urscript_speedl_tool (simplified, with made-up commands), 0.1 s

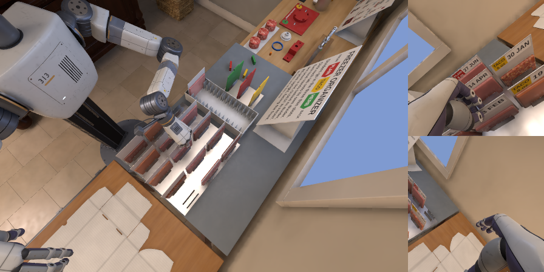R -331 441 -75, 0 100 0, 93 0 -37, 96, tips 15 -12 123, 21 106 124, 4 106 125, -13 107 122, -28 104 102. L -94 753 246, 0 100 0, -77 0 63, 0, tips 15 -38 125, 24 -52 126, 6 -52 126, -10 -41 66, -21 -39 59. Base. Camera 906, 1 94 35, 100 -1 0

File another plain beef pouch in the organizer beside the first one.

right: speedl(in_tool([0.000, 0.000, 0.000, 0.00, 0.00, 0.00]), a=5)
right: rq_move(0)
right: set_thumb([0.000, 0.000, 0.000])
right: set_index([0.000, 0.000, 0.000])
right: set_middle([0.000, 0.000, 0.000])
right: set_ring([0.000, 0.000, 0.000])
right: set_little([0.000, 0.000, 0.000])
left: speedl(in_tool([0.000, 0.000, 0.000, 0.00, 0.00, 0.00]), a=5)
left: rq_move(255)
left: set_thumb([0.019, -0.160, -0.067])
left: set_index([-0.027, 0.069, -0.039])
left: set_middle([-0.010, 0.077, -0.038])
left: set_ring([0.000, 0.000, -0.021])
left: set_little([0.000, 0.000, 0.000])
set_base([0.000, 0.000, 0.00])
